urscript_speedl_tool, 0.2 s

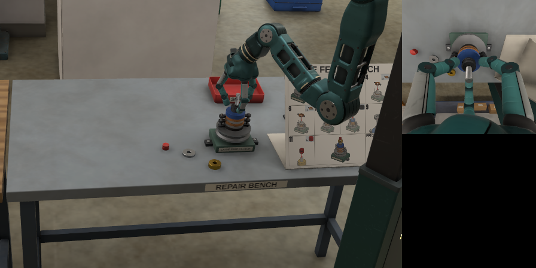R 195 946 1704, 1 100 0, 95 -1 -31, 44, tips 0 -30 153, 27 15 152, -26 15 152. Base. Camera 1087, 5 53 85, 100 -9 0

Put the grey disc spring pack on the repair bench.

speedl(in_tool([0.000, 0.001, 0.031, 0.00, 0.00, 0.00]), a=5)
rq_move(178)
set_thumb([0.000, 0.000, 0.000])
set_index([0.000, 0.000, 0.000])
set_middle([0.000, 0.000, 0.000])
set_base([0.000, 0.000, 0.00])
